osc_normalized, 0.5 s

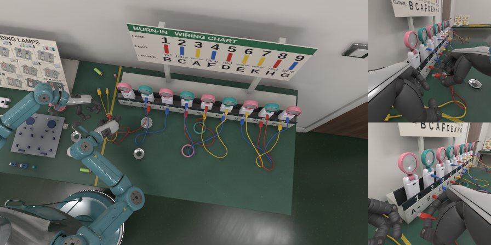R 590 -144 118, 59 32 -74, 46 -89 -2, 0, tips 16 35 106, 19 56 109, 6 45 63. L 577 -76 127, -40 -45 -80, -75 66 0, 12, tips 17 -28 106, 17 -66 108, 6 -44 74. Base. Camera 349 -532 1357, 24 6 -97, 26 -97 1

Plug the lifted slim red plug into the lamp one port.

[0.257, -0.292, 0.113, -0.062, 0.046, -0.568, 1.00, 0.000, 0.000, 0.000, 0.000, 0.000, 0.000, 0.000, 0.000, 0.000, 0.009, 0.103, 0.007, -0.011, 0.016, 0.037, 0.76, 0.000, 0.000, 0.000, 0.000, 0.000, 0.000, 0.000, 0.000, 0.000, 0.000, 0.000, 0.000]
